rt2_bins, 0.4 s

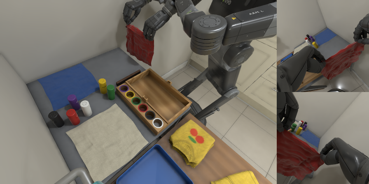R 443 -302 206, 38 16 -91, 84 35 41, 0, tips 13 45 122, 18 55 125, 4 52 124, -12 49 122, -28 51 109. L 381 -151 206, 8 -19 -98, -96 -29 -3, 0, tips 15 -47 121, 19 -57 125, 3 -53 123, -13 -51 122, -27 -53 109. Base. Camera 675 500 608, -25 -57 -78, -95 30 8

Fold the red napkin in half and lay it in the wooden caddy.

0 125 124 92 124 136 128 255 128 128 128 128 128 128 128 128 128 128 128 128 128 128 128 125 124 92 127 134 132 255 128 128 128 128 128 128 128 128 128 128 128 128 128 128 128 128 128 128
